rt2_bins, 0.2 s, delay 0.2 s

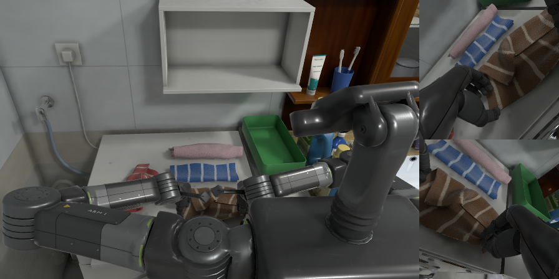R 367 85 48, 5 0 -100, 100 -6 5, 0, tips 16 38 124, 24 50 126, 3 49 126, -12 47 121, -28 49 110. L 387 269 27, 3 -1 -100, -97 25 -3, 34, tips 15 -22 124, 21 -71 125, 4 -71 125, -13 -71 122, -28 -73 109. Base. Camera -301 249 786, 81 -7 -58, -6 -100 3

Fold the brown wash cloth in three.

0 128 128 128 128 128 128 255 128 128 128 128 128 128 128 128 128 128 128 128 128 128 128 128 128 127 128 128 128 167 128 127 128 128 128 128 128 128 128 128 128 128 128 128 128 128 128 128
